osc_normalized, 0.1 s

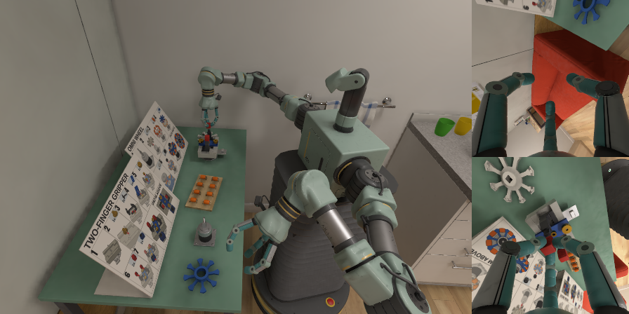R 438 -483 983, 2 14 -99, -26 96 13, 14, tips 0 -16 146, 11 6 145, -15 8 146. L 458 342 1100, 68 20 -70, -55 -50 -67, 59, tips 0 38 146, 32 -19 147, -32 -19 147. Base. Camera 568 696 1711, -18 -76 -62, -98 21 3

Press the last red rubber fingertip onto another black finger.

[-0.005, -0.003, -0.008, -0.023, -0.028, 0.000, 0.99, 0.000, 0.000, 0.000, 0.000, 0.000, 0.000, 0.000, 0.000, 0.000, 0.000, 0.000, 0.000, 0.000, 0.000, 0.000, 0.16, 0.000, 0.000, 0.000, 0.000, 0.000, 0.000, 0.000, 0.000, 0.000, 0.000, 0.000, 0.000]
